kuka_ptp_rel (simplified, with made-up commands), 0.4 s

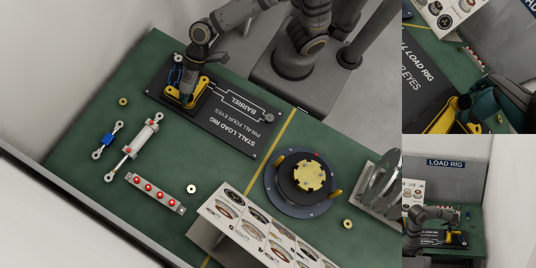R joints 36 5 -11 124 52 38 -89, 384 -208 65, 0 1 -100, 100 8 0, 24, tips 13 14 104, 13 65 105, 5 36 62. Torso joints 522. Base. Camera 789 38 1066, -30 -14 -94, -53 85 4

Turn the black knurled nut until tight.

PTP_REL {A1 -0.21, A2 0.01, A3 0.02, A4 -0.11, A5 -0.57, A6 -0.34, A7 0.47}
GRIP(14.6)
SET_thumb({thumb_x 0.1, thumb_y 7.6, thumb_z 0.0})
SET_index({index_x 0.0, index_y -6.0, index_z 0.0})
